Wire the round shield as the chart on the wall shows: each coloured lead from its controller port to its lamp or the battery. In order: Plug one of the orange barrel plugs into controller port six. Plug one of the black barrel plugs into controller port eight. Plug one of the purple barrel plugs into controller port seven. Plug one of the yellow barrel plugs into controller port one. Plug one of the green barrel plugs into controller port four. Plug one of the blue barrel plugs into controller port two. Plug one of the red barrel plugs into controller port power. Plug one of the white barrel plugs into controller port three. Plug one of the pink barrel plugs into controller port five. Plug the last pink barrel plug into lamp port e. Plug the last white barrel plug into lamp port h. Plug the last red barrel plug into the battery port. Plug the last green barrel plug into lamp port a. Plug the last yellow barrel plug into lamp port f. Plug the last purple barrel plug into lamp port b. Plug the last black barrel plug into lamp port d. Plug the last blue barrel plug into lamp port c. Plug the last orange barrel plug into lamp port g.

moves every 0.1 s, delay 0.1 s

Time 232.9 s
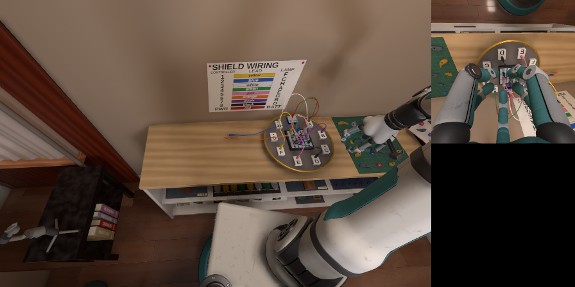C558 R627652346482598513441479578035t500474647i524492647m515520647r485521647l476492646e576538277

R449501528494526504500t500503499i496501498m498497498r503496498l503501499
R449502527494527504500t500506497i491503496m495493496r506493496l508503496
R449501527494527504500t500501500i499500500m499499500r500499500l500501500
R449501527494527504500t500502499i497501499m498498499r502498499l502501499
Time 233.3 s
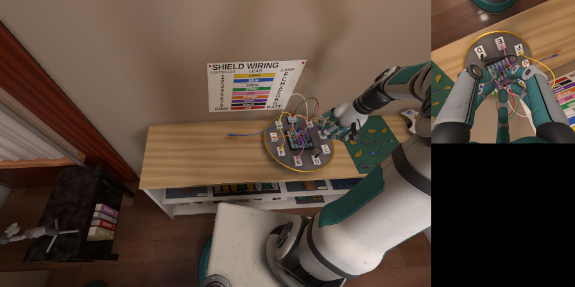C558 R606651358483598510474486596027t500478646i520493645m513517645r488517645l479493645e569537278

R450501528494527504500t500498501i503499502m502503502r498503502l496499502
R450502528495527504500t500501500i499500500m500499500r500499500l500500501
R450502527495527503500t500504499i494502498m497495498r503495498l505502498
R450501527494527503500t500500501i501500501m500500501r500500501l501500501
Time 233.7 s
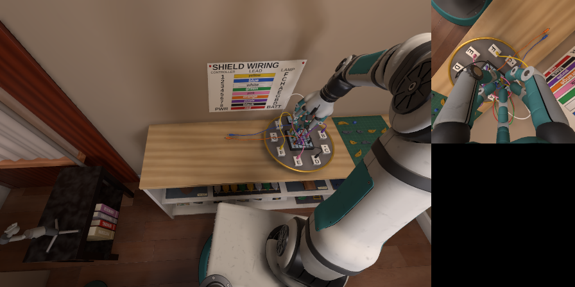C558 R584651370482598508514495599026t500478646i520493646m512517646r488517646l479493646e564538283

R450501527494527503500t500501500i498501499m499499499r501499499l502500499
R451505526494527503500t500503499i495502498m497496498r503496498l505501498
R457519523494528503500t500499501i502499501m501502501r499502501l499500501
R464534520494529503500m502503502r498503502
